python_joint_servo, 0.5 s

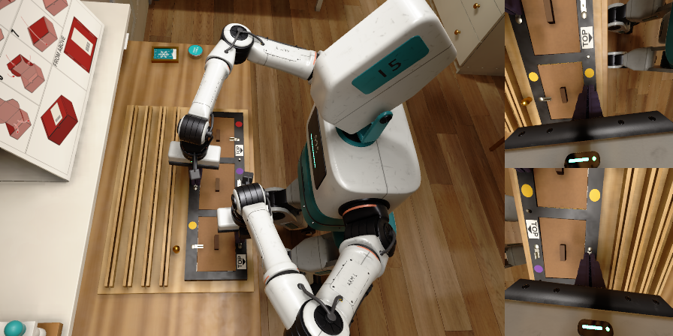R joints 101 12 -94 87 -80 89 -10, 450 -1 40, 1 0 -100, 100 -9 1, 2. L joints 131 44 -122 131 -68 71 -10, 323 172 40, 0 0 -100, -100 -8 0, 2. Torso joints 216. Base. Camera 400 493 1018, -10 -48 -87, -99 3 10
right.servo_j([1.762, 0.204, -1.634, 1.518, -1.390, 1.558, -0.177])
right.gripper.move(0.002)
left.servo_j([2.291, 0.765, -2.135, 2.286, -1.192, 1.243, -0.176])
left.gripper.move(0.002)
torso.move(0.216)
base.move(0.000, 0.000, 0.000)

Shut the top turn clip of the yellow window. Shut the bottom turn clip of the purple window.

right.servo_j([1.803, 0.176, -1.691, 1.552, -1.340, 1.501, 0.945])
right.gripper.move(0.000)
left.servo_j([2.310, 0.776, -2.205, 2.239, -1.194, 1.219, 0.828])
left.gripper.move(0.000)
torso.move(0.214)
